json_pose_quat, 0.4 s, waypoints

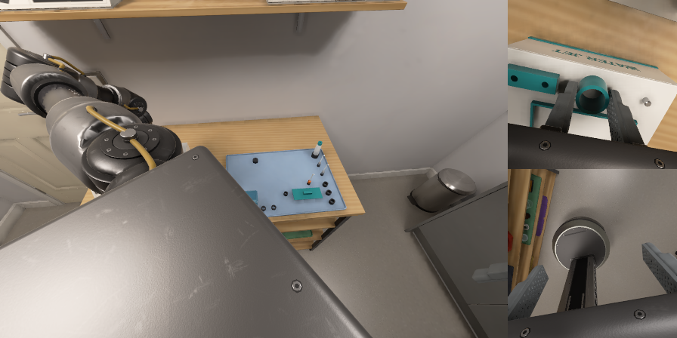R 408 -206 413, 0 0 -100, 0 -100 0, 110. L 100 757 102, 0 0 -100, -85 52 0, 35. Base. Head 52 54. Camera 95 58 753, 37 46 -81, 78 -62 0
{"right": {"position": [0.408, -0.206, 0.413], "rotation": [0.000, 1.000, -0.001, 0.000], "gripper": 0.110}, "left": {"position": [0.100, 0.757, 0.102], "rotation": [0.001, -0.488, 0.873, 0.000], "gripper": 0.035}, "base": [0.000, 0.000, 0.000], "head": [0.899, 0.940]}

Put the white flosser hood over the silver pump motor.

{"left": {"gripper": 0.047}, "head": [0.898, 0.940]}
